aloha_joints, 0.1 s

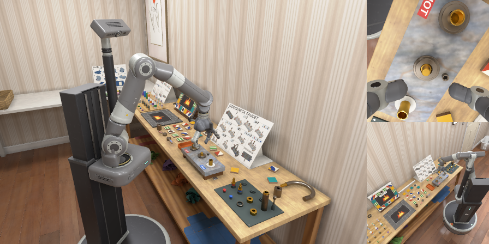R joints -34 18 17 111 -22 62 -37, 375 368 137, -1 0 -100, 27 96 0, 53, tips 0 -39 161, 30 125 157, 0 37 164, -30 124 157. Torso joints 622. Base. Camera 820 -846 822, -39 84 -39, 91 42 -1
[-0.594, 0.314, 0.304, 1.933, -0.391, 1.074, -0.642, 0.35, 0.000, -0.039, 0.161, 0.030, 0.125, 0.157, 0.000, 0.037, 0.164, -0.030, 0.124, 0.157, 0.622, 0.000, 0.000, 0.000]

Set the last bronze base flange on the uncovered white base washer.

[-0.594, 0.314, 0.304, 1.933, -0.391, 1.073, -0.643, 0.35, 0.000, -0.039, 0.162, 0.030, 0.125, 0.157, 0.000, 0.037, 0.164, -0.030, 0.124, 0.157, 0.622, 0.000, 0.000, -0.022]
